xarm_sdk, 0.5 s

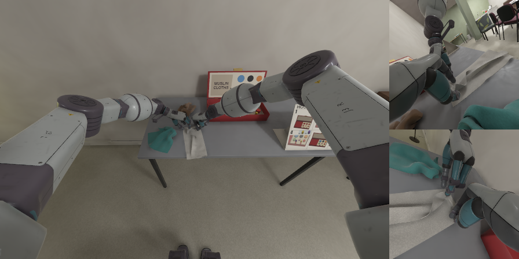R 780 -28 21, 1 -1 -100, 64 77 0, 0, tips 13 56 149, 29 57 153, 9 54 85. L 766 64 46, -3 -38 -92, 8 92 -38, 15, tips 22 -33 153, 23 -83 155, 9 -55 93. Base. Head 0 48. Camera 127 0 732, 67 0 -74, 0 -100 0
right.set_servo_cartesian([780.2, -27.8, 20.6, -179.8, 0.6, 140.6])
right.set_gripper_position(0)
right.move_thumb(13.3, 56.5, 148.9)
right.move_index(28.6, 57.4, 152.9)
right.move_middle(8.8, 54.4, 85.0)
left.set_servo_cartesian([765.5, 64.0, 46.3, -157.5, 0.2, 175.0])
left.set_gripper_position(105)
left.move_thumb(21.6, -33.5, 152.8)
left.move_index(23.0, -82.5, 155.3)
left.move_middle(8.8, -54.6, 93.2)
base.move(0.0, 0.0, 0.0)
head.move(0.0, 47.9)

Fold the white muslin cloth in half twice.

right.set_servo_cartesian([780.7, -28.0, 19.9, -179.8, 0.7, 140.5])
right.move_thumb(17.9, 53.5, 151.0)
right.move_index(29.3, 60.9, 154.9)
right.move_middle(8.8, 55.1, 84.7)
left.set_servo_cartesian([765.4, 56.2, 35.7, -157.5, 0.3, 175.0])
left.set_gripper_position(104)
left.move_thumb(21.5, -33.6, 152.8)
left.move_index(22.9, -82.5, 154.6)
left.move_middle(8.8, -54.7, 93.2)
base.move(0.2, 0.0, 0.0)
head.move(0.1, 47.9)
